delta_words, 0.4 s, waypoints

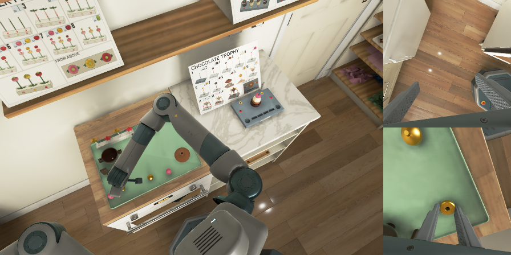R -372 1171 265, -25 97 4, -16 0 -99, 34. L -662 992 -235, 0 100 0, 52 0 85, 128. Base. Camera 2063, -1 89 46, 100 2 0

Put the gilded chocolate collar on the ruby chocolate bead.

R right 21 up 38 away 26 close 7 L right 0 tipaway 0 B500500500
